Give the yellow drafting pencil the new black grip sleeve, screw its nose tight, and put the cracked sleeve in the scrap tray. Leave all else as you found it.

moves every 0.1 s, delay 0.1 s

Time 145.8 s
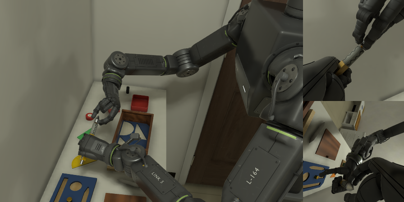C535 R469634405443561445564491424023t511522604i520556605m505558605r491534549l482534544e543615479 L460654395452569554583556500017t489495600i517465553m504465555r492468546l482469547e545620314

R497497499490535439500r500500502l500499505
R497497500490534439500r500500502
R496498500489534439500l500501502
R496499501490535439500r500500502l501500501
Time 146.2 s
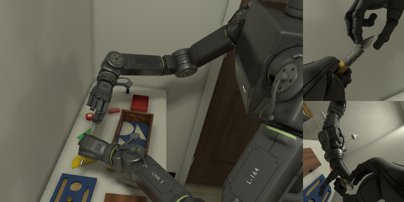C535 R468634405479585451503451413025t512521604i520558605m505558605r491534552l482532549e541615478 L460654395452569554583556500018t489495600i517465553m504465555r492468546l482469547e545620314

R496500501490535439500l501500501
R497501502490535440500r500500502
R498502502490535440500
R499503503490535439500
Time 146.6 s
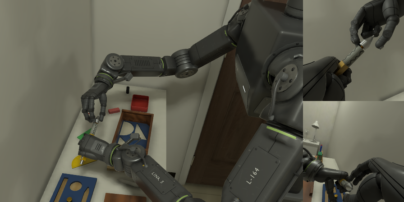C535 R468635405518577439434464434025t512521604i520558605m505558605r491534554l482532550e541615477 L460654395452569554583556500017t489494600i517465553m504465555r492468546l482469547e545620314

R499504503490535439500e503500506
R500504503490535439500e503500507
R501504502490535439500e504501506
R503504502489535439500e505502504
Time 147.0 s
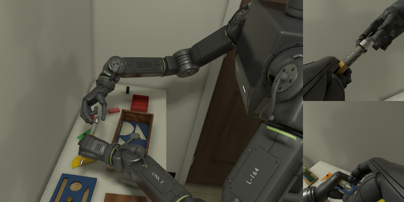C535 R468635405534545417406521472025t512521604i520558605m505558605r491534555l482532550e543615479 L460654395452569554583556500018t489495600i517465553m504465555r492468546l482469547e545620314

R504503502489535439500
R505503501490534439500
R505502500490534439500
R505502500490534439500
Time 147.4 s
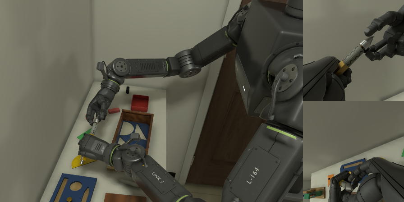C535 R468635405515510402440580499025t512521604i520558605m505558605r491534555l482532550e545616481 L460654395452569554582557500017t489495600i517465553m504465555r492468546l482469547e545620314

R505501500490535439500
R506500499490535439500
R506499498491533440500
R505498499492528450500
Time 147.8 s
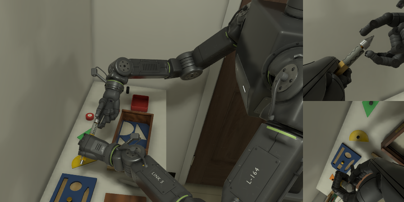C535 R469635405474498404510599495025t512521604i520558605m505558605r491534555l482532550e547618480 L460654395452569554583556500017t489495600i517465553m504465555r492468546l482469547e545620314

R504498499494521462500
R503498499496512477500
hold
R501499500
